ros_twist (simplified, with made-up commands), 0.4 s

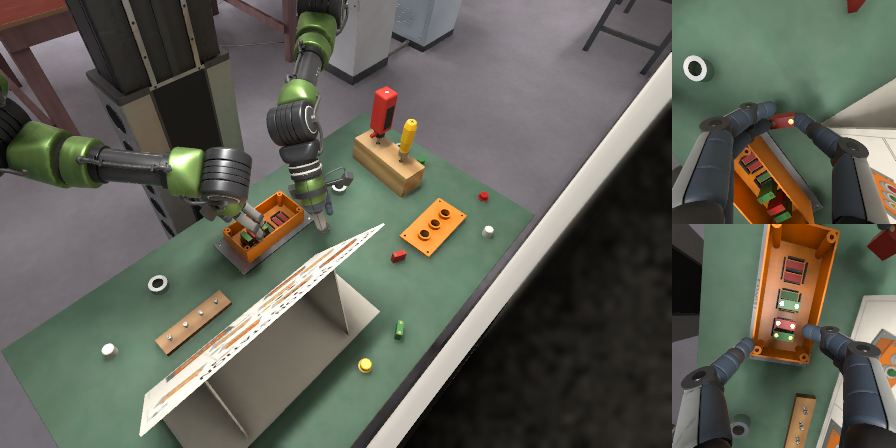R 155 -52 935, 2 29 -96, 96 28 10, 63, tips 0 -42 147, 12 28 146, -12 48 148. L 263 90 926, 10 27 -96, 76 -64 -10, 22, tips 0 20 146, 12 -17 146, -12 -22 147. Base. Camera 619 -310 1604, -38 47 -79, 73 68 6

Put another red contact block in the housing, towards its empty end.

right_twist: {linear: {x: 0.003, y: -0.227, z: -0.026}, angular: {x: -0.17, y: -0.25, z: 0.30}}
right_gripper: {position: 0.048}
right_thumb: {thumb_x: 0.000, thumb_y: 0.024, thumb_z: -0.003}
right_index: {index_x: 0.000, index_y: 0.000, index_z: 0.000}
right_middle: {middle_x: 0.000, middle_y: -0.033, middle_z: -0.003}
left_twist: {linear: {x: -0.182, y: -0.085, z: 0.058}, angular: {x: 0.00, y: 0.00, z: 0.76}}
left_gripper: {position: 0.007}
left_thumb: {thumb_x: 0.000, thumb_y: 0.000, thumb_z: 0.000}
left_index: {index_x: 0.000, index_y: 0.000, index_z: 0.000}
left_middle: {middle_x: 0.000, middle_y: 0.000, middle_z: 0.000}
cmd_vel: {linear: {x: 0.000, y: 0.000}, angular: {z: 0.000}}
